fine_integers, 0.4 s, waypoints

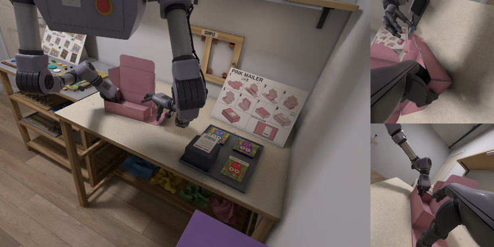R 175 -159 92, 33 45 -83, 50 66 56, 96, tips 15 -11 123, 26 105 124, 5 105 126, -11 40 65, -27 38 59. L 294 81 33, 41 5 -91, 20 97 14, 3, tips 13 -36 124, 21 -54 121, 5 -55 120, -12 -43 56, -28 -40 51. Base. Camera -766 -271 676, 82 -6 -56, 1 -99 12
17489,-15920,9228,8992,27025,8259,9600,1500,-1130,12320,2590,10529,12448,500,10548,12558,-1134,4038,6550,-2703,3752,5920,29417,8056,3250,3214,27103,1321,328,1314,-3605,12425,2114,-5401,12148,500,-5465,11989,-1179,-4303,5568,-2778,-4029,5055,0,0,0

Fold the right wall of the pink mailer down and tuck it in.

19569,-23850,7480,11427,24973,8515,9600,1504,-1219,12293,2606,10572,12450,500,10600,12550,-1156,4045,6486,-2728,3746,5928,29096,8135,2660,3263,27185,1380,0,1989,-6891,10886,2035,-4360,11666,500,-4450,11468,-1190,-4372,5664,-2757,-4037,5049,-6,6,3
